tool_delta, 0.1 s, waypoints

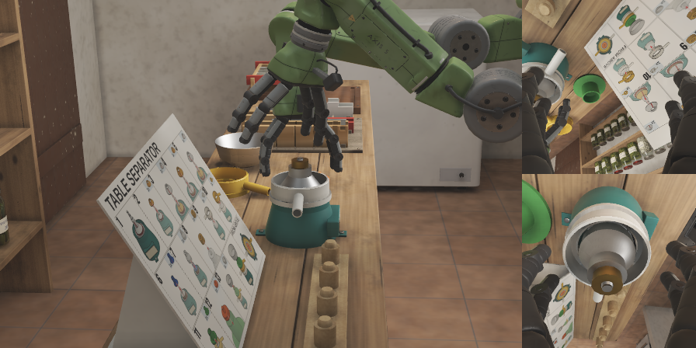R 60 461 1426, 2 99 -16, 99 0 11, 117, tips 18 -67 147, 18 66 147, -18 67 147, -18 -66 147. L 16 345 1247, -33 94 9, -78 -22 -58, 126, tips 18 74 147, 18 -74 146, -18 -74 146, -18 74 146. Base. Camera 594, -1 32 95, 100 3 0

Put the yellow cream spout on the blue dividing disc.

R531508487503504525500t500500500i500500500m500500500r500499500 L500500500500500501500t500499500i500500500m500500500r500500500 B500501500
